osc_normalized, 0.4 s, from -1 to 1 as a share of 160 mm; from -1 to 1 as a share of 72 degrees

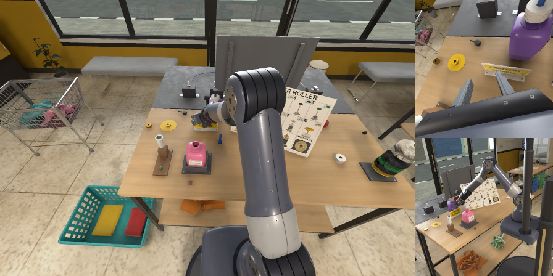R 654 227 123, 57 34 -74, 46 -89 -6, 52. Base. Head 2 50. Camera 19 157 733, 65 3 -76, 4 -100 0

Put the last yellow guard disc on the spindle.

[0.205, 0.674, -0.063, 0.004, -0.032, 0.162, 0.05, 0.000, 0.000, 0.000, 0.000, 0.000]
